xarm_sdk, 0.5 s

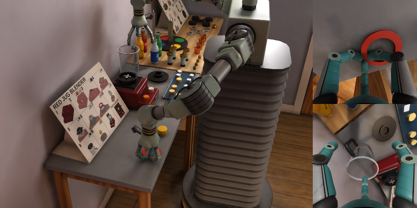R 605 -258 230, 0 0 -100, -42 91 0, 138, tips 0 -77 147, 67 39 147, -67 39 147. L 364 461 -1, 0 0 -100, 0 -100 0, 12, tips 0 15 132, 11 -7 132, -11 -7 132. Base. Camera 57 1598 1084, 19 -81 -56, -97 -23 0
right.set_servo_cartesian([604.9, -257.9, 230.0, 179.9, -0.1, -155.0])
right.set_gripper_position(824)
right.move_thumb(0.0, -76.8, 146.7)
right.move_index(66.6, 38.6, 146.7)
right.move_middle(-66.5, 38.6, 146.7)
left.set_servo_cartesian([364.0, 460.9, -0.5, -179.8, -0.2, 0.1])
left.set_gripper_position(71)
left.move_thumb(0.0, 15.3, 132.4)
left.move_index(11.1, -7.3, 132.3)
left.move_middle(-11.0, -7.3, 131.9)
base.move(0.0, 0.0, 0.0)

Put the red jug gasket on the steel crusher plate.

right.set_servo_cartesian([604.7, -257.8, 230.2, 179.9, -0.1, -155.0])
right.set_gripper_position(826)
right.move_thumb(0.0, -76.7, 146.8)
right.move_index(66.8, 38.8, 146.5)
right.move_middle(-66.8, 38.8, 146.6)
left.set_servo_cartesian([382.2, 430.8, 74.8, -179.8, -0.2, 0.1])
left.set_gripper_position(0)
left.move_thumb(0.0, 10.6, 130.3)
left.move_index(8.0, -2.2, 129.2)
left.move_middle(-8.1, -3.5, 129.7)
base.move(0.1, 0.0, 0.0)
